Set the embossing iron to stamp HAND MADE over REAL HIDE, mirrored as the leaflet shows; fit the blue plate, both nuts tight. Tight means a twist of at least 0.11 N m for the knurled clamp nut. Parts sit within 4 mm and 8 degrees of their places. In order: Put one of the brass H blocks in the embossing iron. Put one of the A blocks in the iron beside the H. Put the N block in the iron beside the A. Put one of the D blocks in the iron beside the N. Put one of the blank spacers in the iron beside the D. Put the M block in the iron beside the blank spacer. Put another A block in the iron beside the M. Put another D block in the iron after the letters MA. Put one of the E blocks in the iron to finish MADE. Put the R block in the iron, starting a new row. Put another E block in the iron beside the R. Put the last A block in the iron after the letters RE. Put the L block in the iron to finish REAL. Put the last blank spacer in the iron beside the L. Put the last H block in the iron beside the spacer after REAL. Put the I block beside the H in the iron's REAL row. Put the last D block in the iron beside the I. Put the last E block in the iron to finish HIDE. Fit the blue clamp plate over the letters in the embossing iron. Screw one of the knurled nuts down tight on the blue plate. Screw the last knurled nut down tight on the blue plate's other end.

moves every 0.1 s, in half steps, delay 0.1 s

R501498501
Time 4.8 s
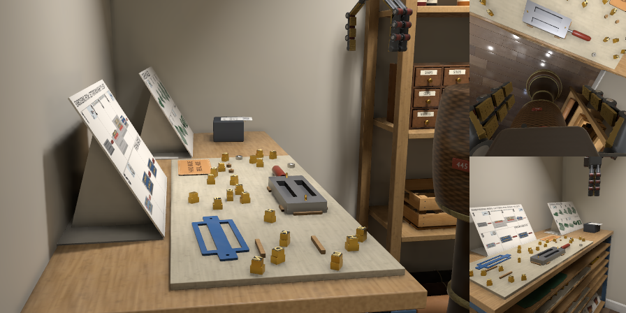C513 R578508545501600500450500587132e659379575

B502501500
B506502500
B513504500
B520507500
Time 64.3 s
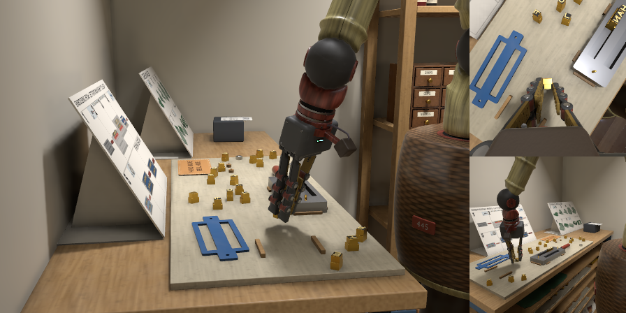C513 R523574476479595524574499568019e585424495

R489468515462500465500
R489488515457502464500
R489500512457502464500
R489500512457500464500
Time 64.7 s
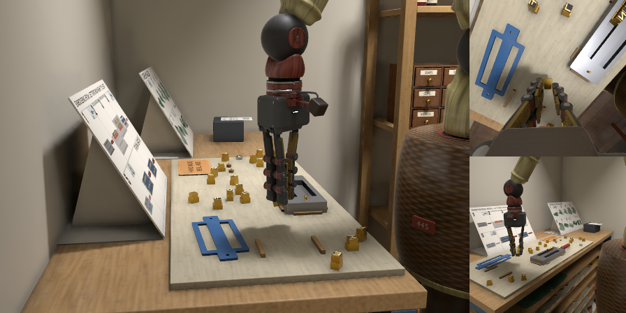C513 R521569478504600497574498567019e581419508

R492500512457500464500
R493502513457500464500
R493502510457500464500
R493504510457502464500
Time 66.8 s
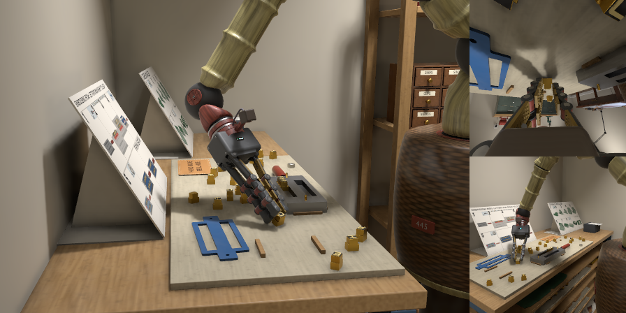C513 R517578482550567445574500568019e547449527

hold
hold
hold
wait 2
R503496497500500500515
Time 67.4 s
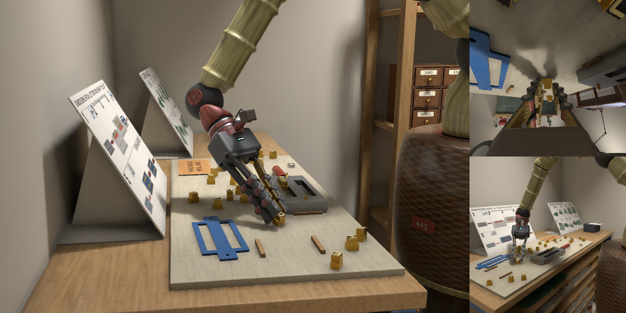C513 R517578481551567445574500568019e547449527

R503496497500500500513
hold
hold
hold
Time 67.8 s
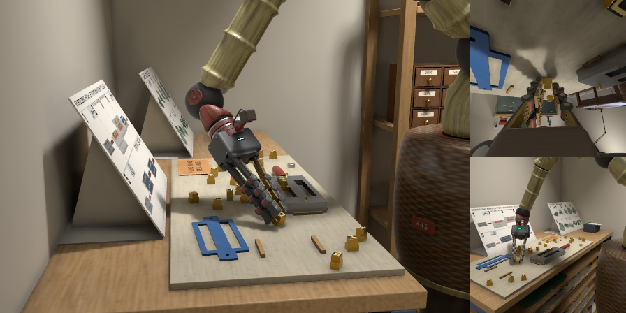C513 R518578481551567445574500568020e547449527

hold
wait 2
R503498500
hold
R497484506
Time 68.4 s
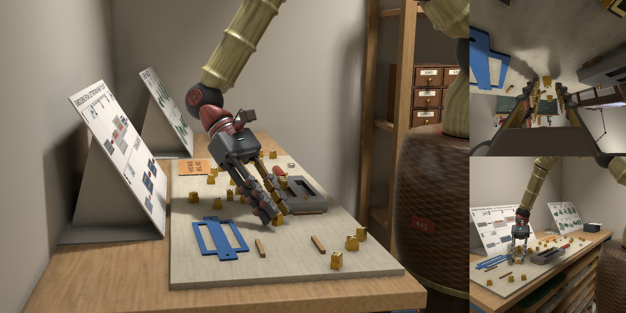C513 R518578481551567445574500568032e547449527

R485462516500498500500
R484450518509498508494
R497454506525500523500
R511464491540500534500
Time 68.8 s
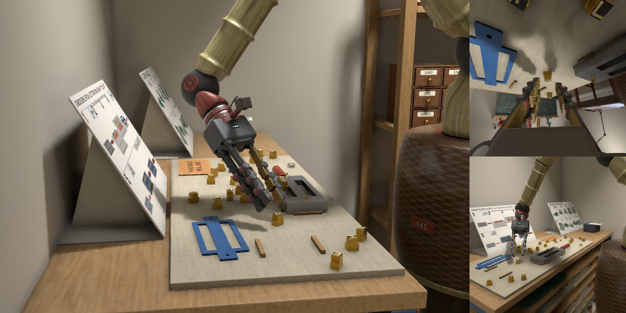C513 R515572484548571448573500568032e549445528

R516472485544500538504
R514482485544498538500
R509492490544498538500
R509502490544500538500
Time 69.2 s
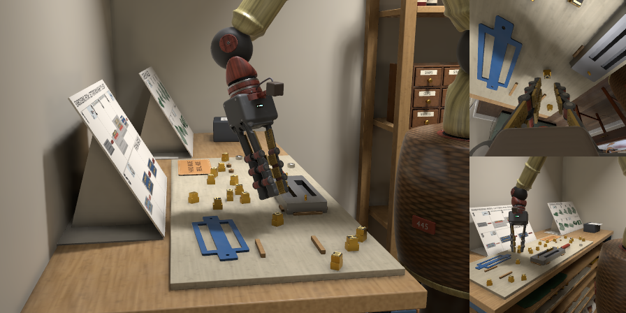C513 R517568482526593473573499568026e566427520

R512510487543500539500
R509510487534498531500
R505504491518498516500
hold
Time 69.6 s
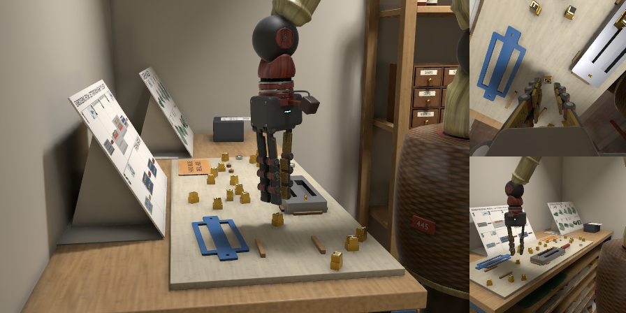C513 R519570479502600499573499568026e579420510

hold
hold
hold
hold
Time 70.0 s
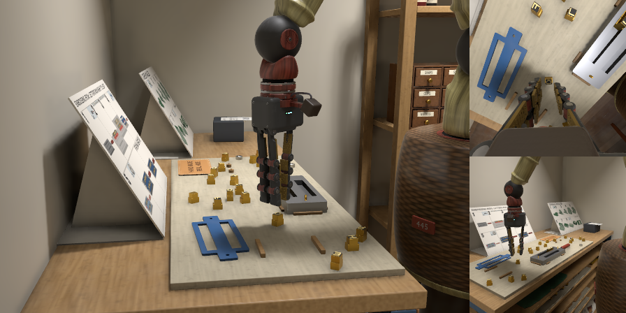C513 R519570479501600500573499568026e579420509

R504496501
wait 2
R503498503
hold
R501500501
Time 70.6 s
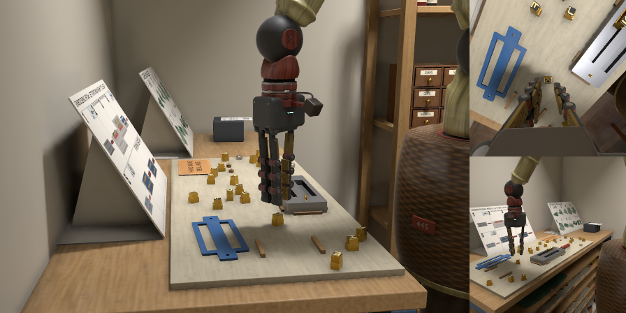C513 R519570479501600500573499568026e580420509

R500514506500500503500
R500530508
R500532508
R500522503500498500500
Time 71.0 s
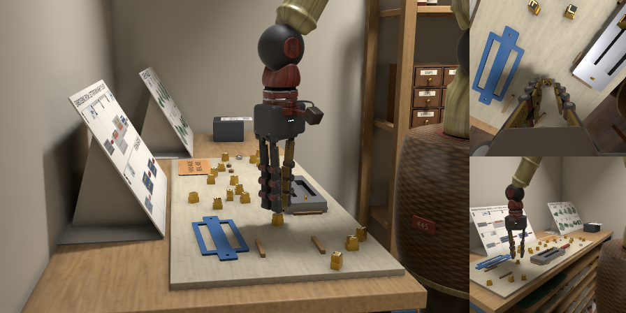C513 R519575480500600500573500568026e578422508

R500514500
R501512501500500500485
hold
hold
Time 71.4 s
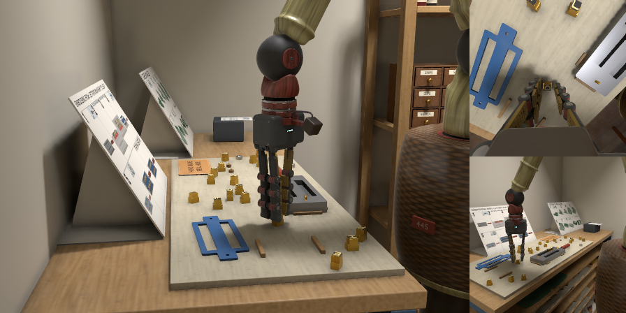C513 R519578480501600500573499569026e576424507

R501498501
R501498501
hold
R501494501
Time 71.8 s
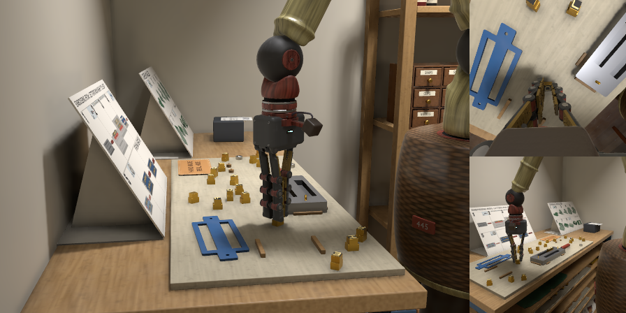C513 R519578480501600500573499569014e575424507

R501478501
R502458504500498500495
R502444513500484500500
R505444524500464500500
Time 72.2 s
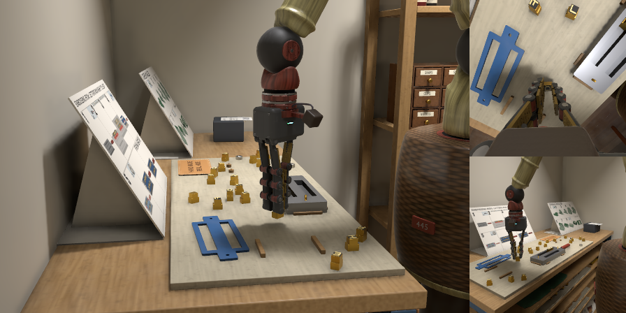C513 R519573480500600500572500570014e578422508

R509458541500436500500
R511474553500412500500
R514490562500400500500
R513496563501398501500
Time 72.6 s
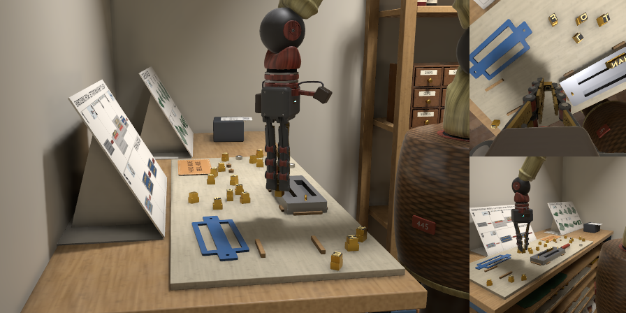C513 R521566489500600499528501596014e583416514

R514498562503398500500
R512498560503398500500
R512496560503398500500
R514496562501398501500
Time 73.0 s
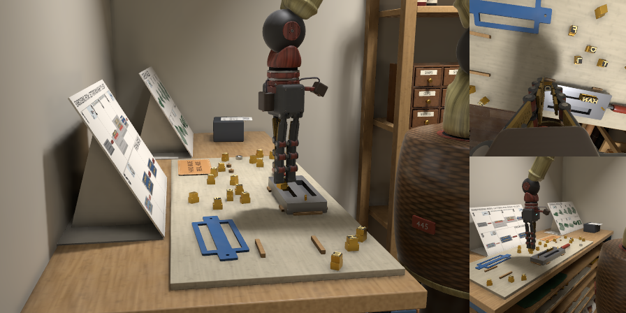C513 R523566502500600499456501590014e585415520

R514496562501398501500
R515498560500398500500
R515500560501396499500
R514504559503402500500
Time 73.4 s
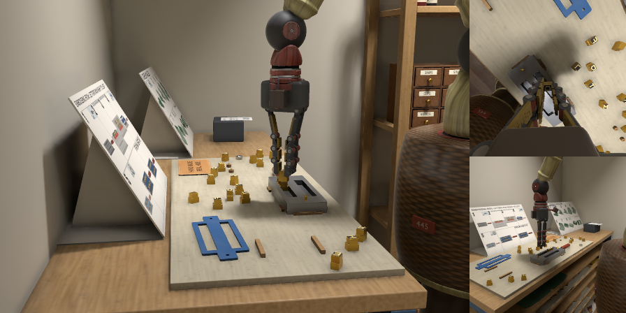C513 R525566515501600499407501537014e587413526

R510508545501424501500
R507510528501452501500
R503506511501476501500
R503500503
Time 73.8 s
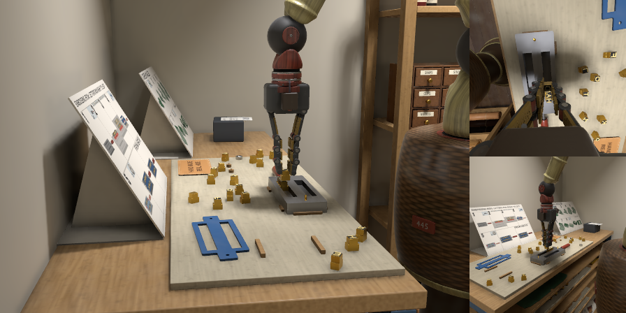C513 R527568523501600499401501489014e586413531

hold
hold
hold
hold
hold
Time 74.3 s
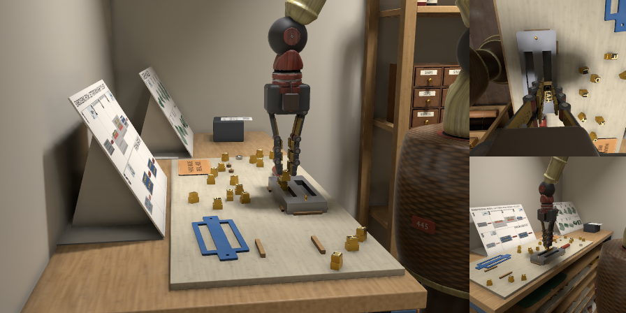C513 R527569523500600500401500488014e586413531

R501496499
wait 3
R501500501
R501504501
R503506500
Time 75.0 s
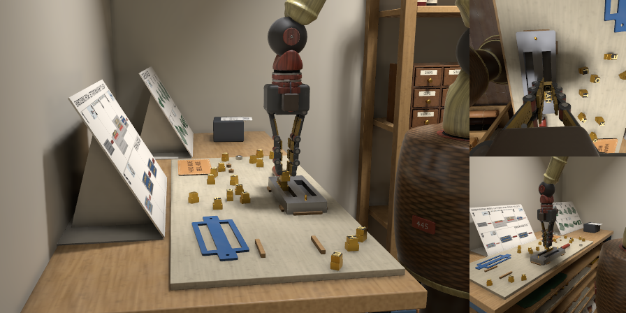C513 R527569523500600500401500488014e586413530

R501506499
R501506501
R502506504
R502506504
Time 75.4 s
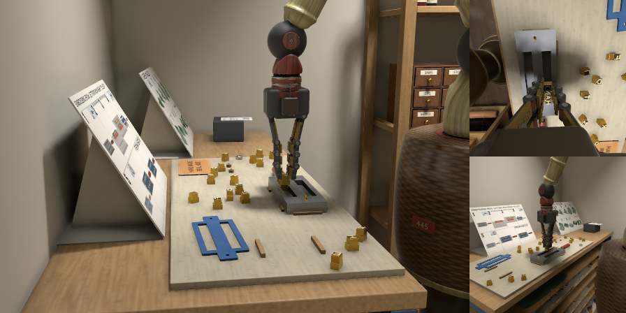C513 R527571523501600500401501488014e585414530

R501506501
R501506501
R503506503
R503506503
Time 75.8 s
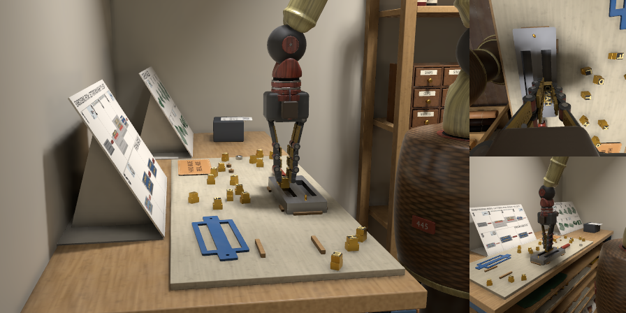C513 R527573523501600500401501488014e583415530

R501506501
R501504501
hold
hold
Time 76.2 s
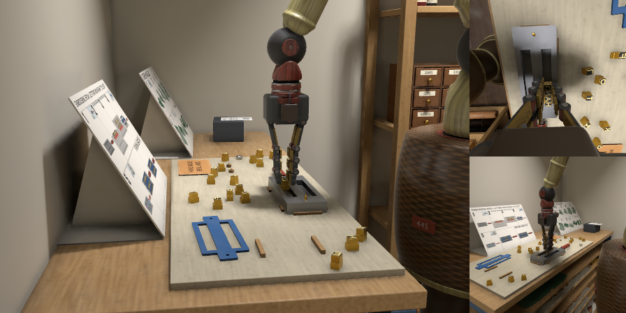C513 R527574524500600500401500488014e582416530

R501496501
hold
hold
hold
R501498499500500500514
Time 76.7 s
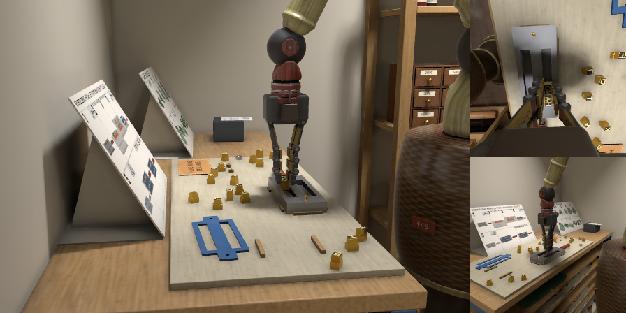C513 R527574524501600500401501488014e582416531

R501498499500500500512
hold
hold
hold
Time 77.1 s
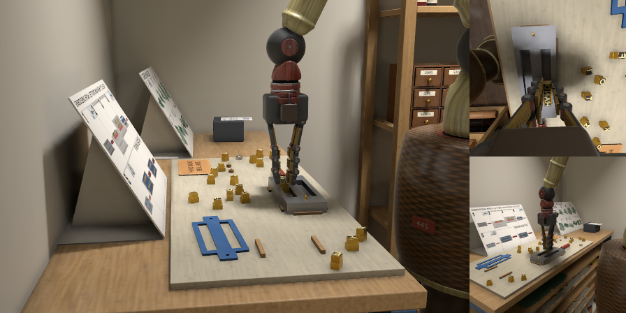C513 R526574524501600500401501488021e582416530

hold
R497490500500498500500
R482474499501492501500
R459466495501484501500
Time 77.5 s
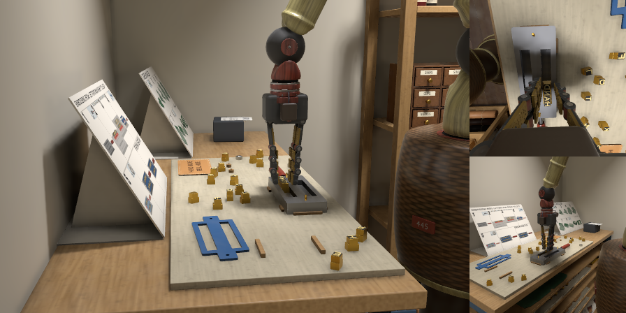C513 R526573524501600500401501487026e582416530

R429470489500476500500
R409482487500470500500
R398490487500468500500
R399494486500468500500
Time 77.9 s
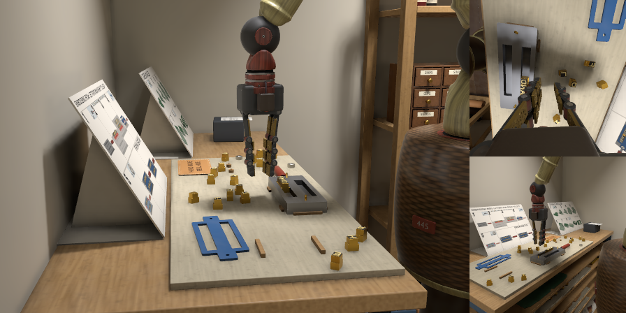C513 R510568521501600500405501469026e578418529

R402494486499468501500
R402498486500468503500
R402502486500468503500
R412510487500472503500
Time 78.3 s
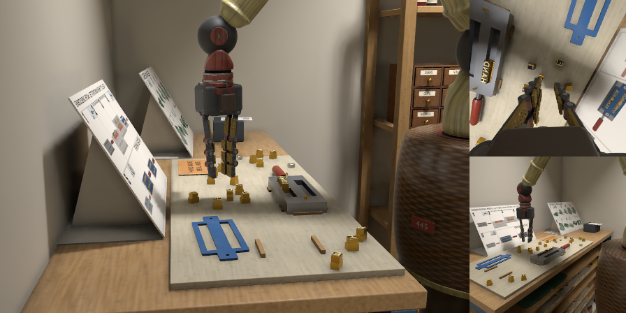C513 R488568517501600500415501447026e566426528

R436520490500480503500
R464524494500488503500
R489514498
hold
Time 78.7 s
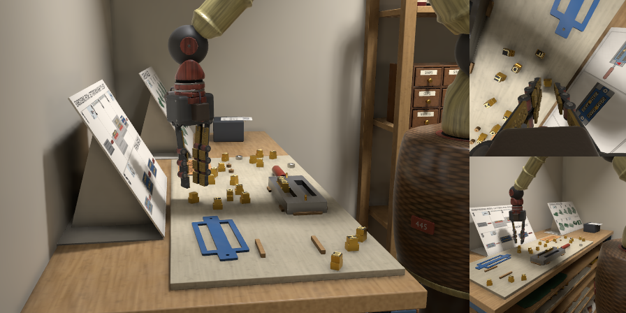C513 R476573515501600501423501437026e556436526

R506494500499500501500
hold
hold
R503512500
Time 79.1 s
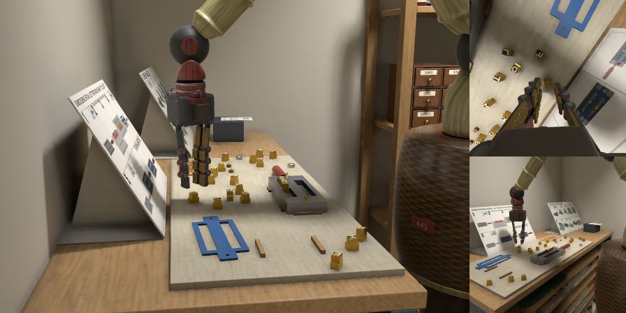C513 R476573515501600500423500437026e556436526

R504524498
R506526500
R503516500501500501485
hold
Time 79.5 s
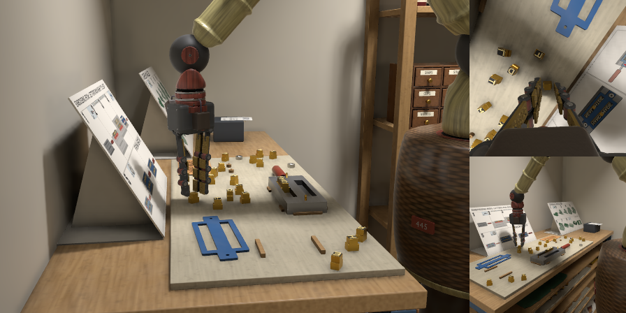C513 R476578515501600500423500437026e555438526

R504498498
hold
hold
hold
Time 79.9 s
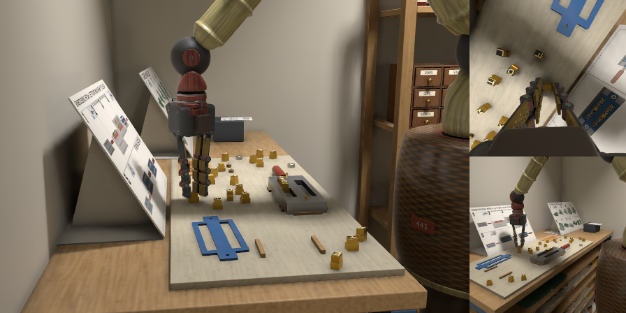C513 R476578515500600501423500437018e554439526

hold
hold
R503494500500500500495
R503478500
R506458500
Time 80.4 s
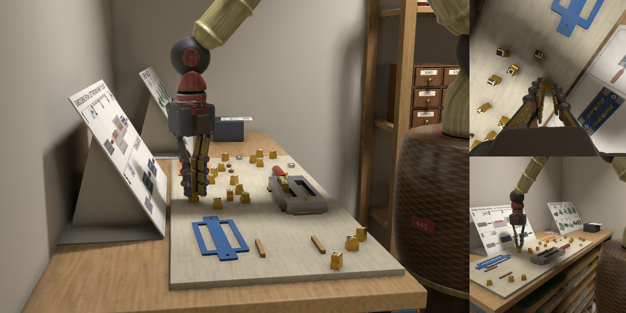C513 R476578515500600500423501437014e554439526

R518442501500504500500
R540442501500512500500
R568456503500520500500
R592476503499528499500
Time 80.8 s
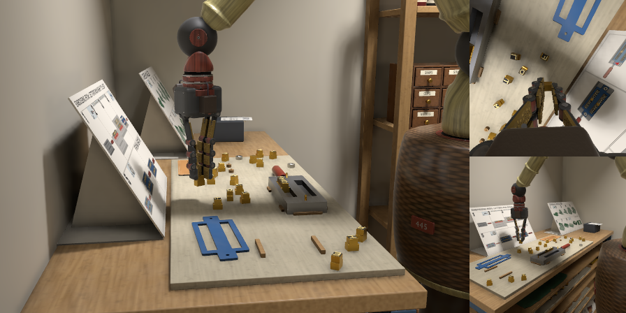C513 R481567516499600500419500441014e560431526

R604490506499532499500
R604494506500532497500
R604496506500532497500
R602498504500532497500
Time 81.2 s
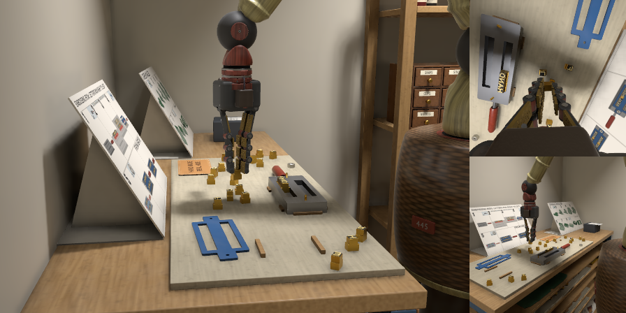C513 R502566518500600500408500461014e573421528

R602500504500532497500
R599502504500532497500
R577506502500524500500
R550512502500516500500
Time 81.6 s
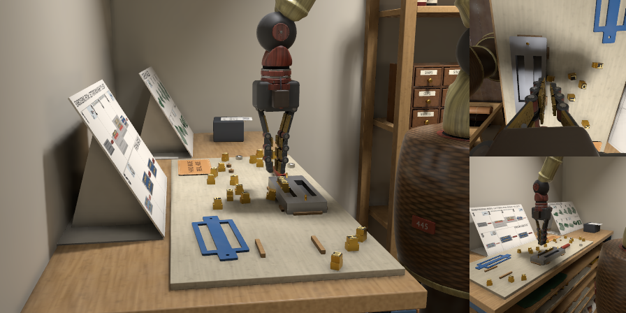C513 R523567519500600500401500483009e585415529

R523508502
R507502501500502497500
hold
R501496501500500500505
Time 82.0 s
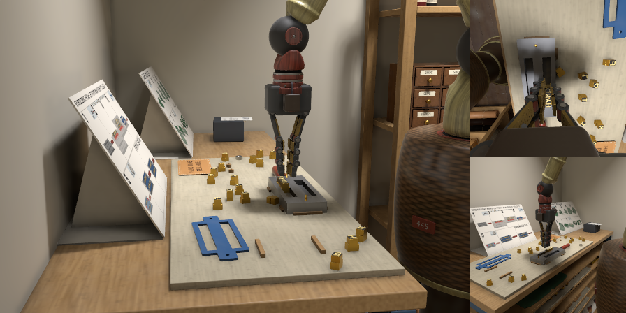C513 R527568519501600500401501488009e587414529

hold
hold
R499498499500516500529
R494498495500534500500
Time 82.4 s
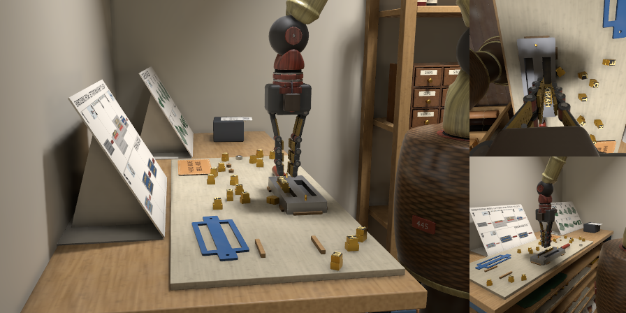C513 R527568519500600500401500489016e587414529

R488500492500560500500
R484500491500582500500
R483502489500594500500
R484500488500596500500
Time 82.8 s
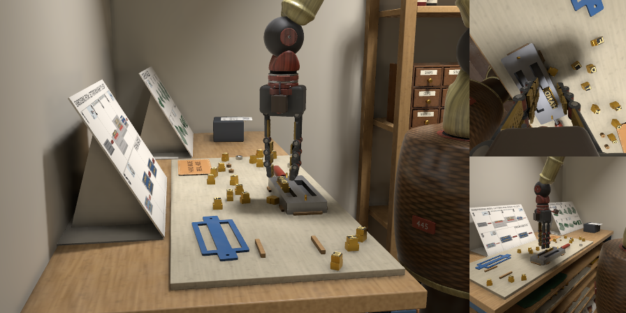C513 R524569518501600500407500536038e585415528

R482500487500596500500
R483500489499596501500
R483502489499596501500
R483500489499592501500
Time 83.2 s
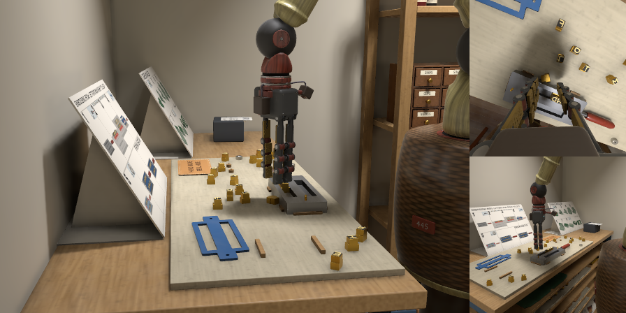C513 R520570515500600500452500588038e582417527

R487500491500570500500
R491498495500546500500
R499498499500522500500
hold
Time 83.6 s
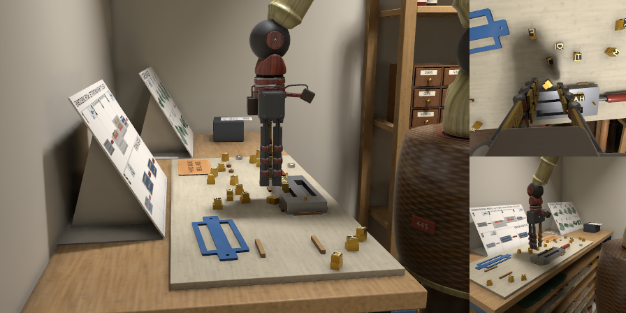C513 R517570513501600500496500600038e580418525

hold
R503496500499500501500
hold
hold
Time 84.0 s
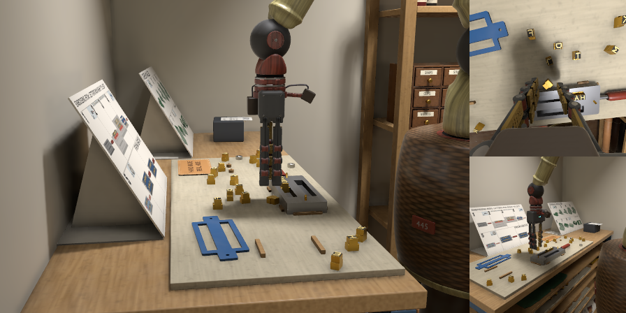C513 R517570513500600500497500600038e580418526

R501504501500512500496
R501512501501522499500
R501518501501522499500
R503518500500516500506
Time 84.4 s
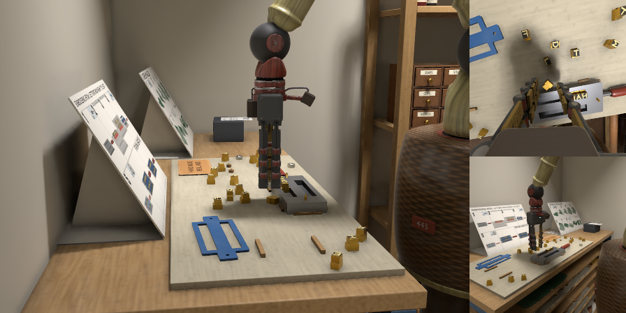C513 R517572513501600501507499600038e579419525

R504520501
R504520501
R503518500
R500516500
